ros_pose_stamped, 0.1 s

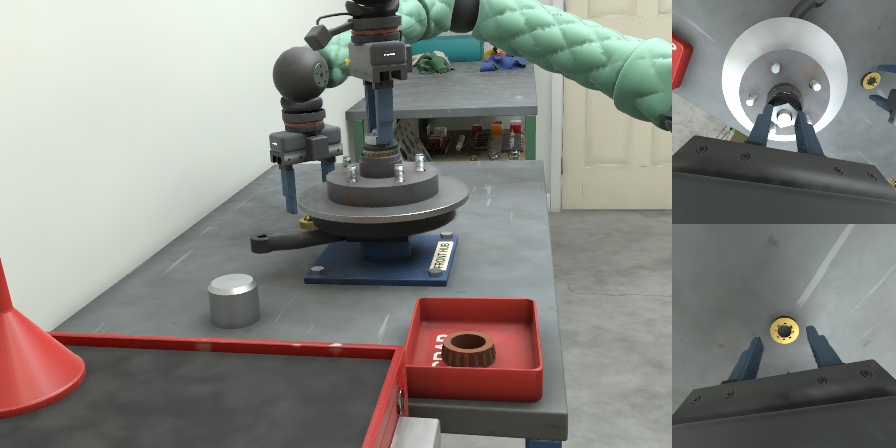R 744 -310 42, 0 0 -100, -90 -44 0, 61. L 656 -101 185, 0 0 -100, 13 -99 0, 31. Camera 827 935 373, -9 -95 -29, -99 12 -7
right_pose: {position: {x: 0.7443, y: -0.3104, z: 0.0415}, orientation: {x: -0.849, y: 0.529, z: 0.000, w: 0.001}}
right_gripper: {position: 0.0609}
left_pose: {position: {x: 0.6563, y: -0.1006, z: 0.1854}, orientation: {x: -0.998, y: -0.067, z: 0.001, w: 0.001}}
left_gripper: {position: 0.0311}

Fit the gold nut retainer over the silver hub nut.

right_pose: {position: {x: 0.7442, y: -0.3106, z: 0.0414}, orientation: {x: -0.849, y: 0.529, z: 0.000, w: 0.001}}
left_pose: {position: {x: 0.6575, y: -0.1005, z: 0.1850}, orientation: {x: -0.984, y: 0.181, z: 0.001, w: -0.002}}
left_gripper: {position: 0.0213}
